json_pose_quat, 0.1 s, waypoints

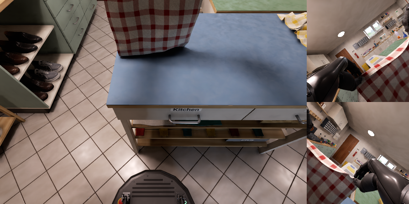R 615 -144 1240, 62 13 -77, 76 16 64, 0, tips 16 43 122, 21 57 125, 4 55 124, -13 52 122, -28 54 109. L 616 116 1239, 63 -13 -77, -75 16 -64, 0, tips 16 -43 122, 21 -56 125, 4 -57 124, -12 -52 122, -27 -54 109. Base. Head 0 52. Camera 118 0 1302, 54 0 -84, 0 -100 0
{"right": {"position": [0.615, -0.144, 1.240], "rotation": [0.213, 0.593, 0.731, 0.262], "gripper": 0.000, "thumb": [0.016, 0.043, 0.122], "index": [0.021, 0.057, 0.125], "middle": [0.004, 0.055, 0.124], "ring": [-0.013, 0.052, 0.122], "little": [-0.028, 0.054, 0.109]}, "left": {"position": [0.616, 0.116, 1.239], "rotation": [0.215, -0.590, 0.732, -0.264], "gripper": 0.000, "thumb": [0.016, -0.043, 0.122], "index": [0.021, -0.056, 0.125], "middle": [0.004, -0.057, 0.124], "ring": [-0.012, -0.052, 0.122], "little": [-0.027, -0.054, 0.109]}, "base": [0.000, 0.000, 0.000], "head": [-0.002, 0.901]}

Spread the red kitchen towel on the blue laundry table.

{"right": {"position": [0.629, -0.143, 1.270], "rotation": [0.234, 0.585, 0.721, 0.287], "thumb": [0.017, 0.049, 0.120], "index": [0.021, 0.052, 0.123], "middle": [0.005, 0.054, 0.124]}, "left": {"position": [0.630, 0.117, 1.269], "rotation": [0.231, -0.584, 0.723, -0.289], "thumb": [0.016, -0.047, 0.121], "index": [0.021, -0.050, 0.123], "middle": [0.004, -0.056, 0.124], "ring": [-0.012, -0.053, 0.122], "little": [-0.027, -0.055, 0.109]}, "head": [-0.002, 0.898]}
